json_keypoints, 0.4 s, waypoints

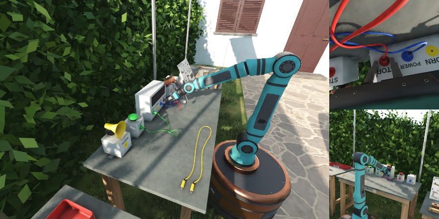R 714 27 63, 80 5 -60, -6 100 0, 32. Camera 291 1038 618, 34 -79 -51, -91 -41 1
{"arm": {"points": [617.7, 21.3, 134.8, 715.3, 0.9, 63.1, 712.3, 53.0, 63.3]}}

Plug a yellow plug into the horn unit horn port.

{"arm": {"points": [565.7, 55.2, 179.4, 663.8, 45.2, 106.2, 655.2, 96.7, 106.2]}}
